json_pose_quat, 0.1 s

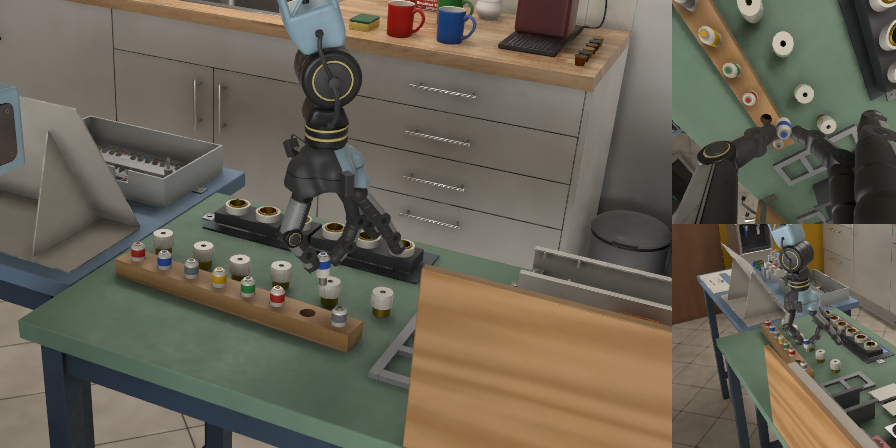R 655 -173 113, 4 -1 -100, 88 -47 4, 17, tips 0 -22 176, 30 107 171, 0 18 178, -30 108 170. Camera -410 -792 742, 79 45 -43, 51 -86 5
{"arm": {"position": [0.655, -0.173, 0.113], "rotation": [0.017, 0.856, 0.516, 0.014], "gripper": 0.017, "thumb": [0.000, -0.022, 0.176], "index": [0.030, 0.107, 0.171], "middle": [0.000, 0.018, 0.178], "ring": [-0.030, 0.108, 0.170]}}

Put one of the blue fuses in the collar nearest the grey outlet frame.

{"arm": {"position": [0.712, -0.177, 0.112], "rotation": [0.016, 0.828, 0.560, 0.012], "gripper": 0.002, "thumb": [0.000, -0.016, 0.174], "index": [0.030, 0.109, 0.170], "middle": [0.000, 0.010, 0.175], "ring": [-0.030, 0.101, 0.174]}}
